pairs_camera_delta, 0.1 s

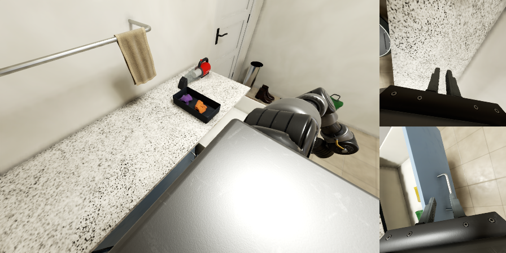R 585 119 791, -7 10 99, 64 76 -3, 34. L -500 257 296, -23 18 96, -73 -68 -5, 16. Base. Head -48 52. Camera 908, 0 -61 -79

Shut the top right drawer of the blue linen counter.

R: position x=-1 y=+20 z=+19 rotation rx=+2.5 ry=-3.4 rz=+4.2 | L: position x=+0 y=+0 z=+0 | base forward=+0 left=+0 turn_left=+0.0 | head pan=+0.2 tilt=+0.0
